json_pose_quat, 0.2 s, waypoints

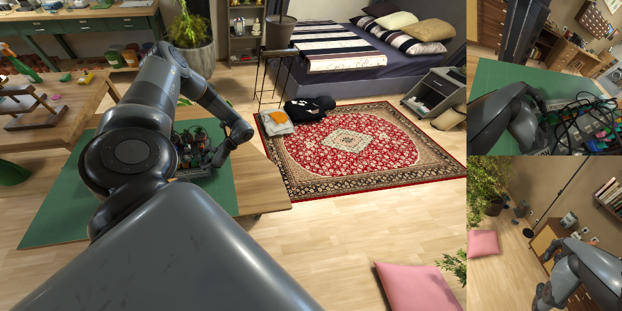R 391 -338 297, -1 0 -100, -20 -98 0, 28, tips 17 16 108, 27 77 109, 6 44 75, -13 40 67. L 284 411 64, -46 77 -45, 73 61 30, 6, tips 16 -29 106, 25 -59 108, 6 -45 64, -14 -43 57. Base. Head 43 54. Camera 103 50 624, 42 40 -81, 68 -73 0
{"right": {"position": [0.391, -0.338, 0.297], "rotation": [0.000, 0.995, -0.101, -0.005], "gripper": 0.028, "thumb": [0.017, 0.016, 0.108], "index": [0.027, 0.077, 0.109], "middle": [0.006, 0.044, 0.075], "ring": [-0.013, 0.040, 0.067]}, "left": {"position": [0.284, 0.411, 0.064], "rotation": [0.404, -0.288, -0.802, -0.333], "gripper": 0.006, "thumb": [0.016, -0.029, 0.106], "index": [0.025, -0.059, 0.108], "middle": [0.006, -0.045, 0.064], "ring": [-0.014, -0.043, 0.057]}, "base": [0.000, 0.000, 0.000], "head": [0.752, 0.951]}

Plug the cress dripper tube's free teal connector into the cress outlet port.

{"right": {"index": [0.026, 0.077, 0.108]}, "left": {"position": [0.289, 0.405, 0.066], "gripper": 0.025, "thumb": [0.018, -0.016, 0.107], "index": [0.027, -0.075, 0.109], "middle": [0.006, -0.043, 0.071], "ring": [-0.014, -0.040, 0.063]}}
